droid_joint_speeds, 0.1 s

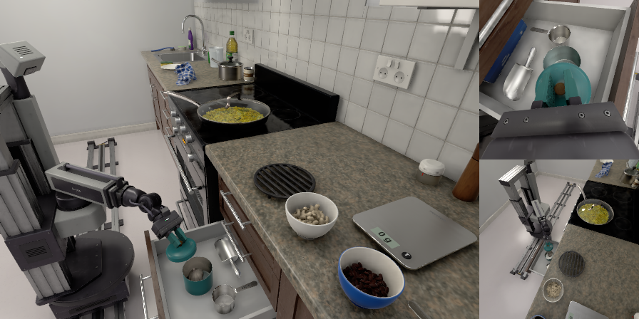R joints 46 7 7 -26 -35 -149, 407 -438 158, 38 -76 -52, -89 -45 0, 19. Torso joints 255. Base. Camera 313 -1168 905, 35 79 -50, 91 -41 0

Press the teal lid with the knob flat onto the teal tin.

[0.11, 0.071, 0.070, 0.27, -0.08, -0.26, 1.00, -0.002, 0.000, 0.000, 0.00]
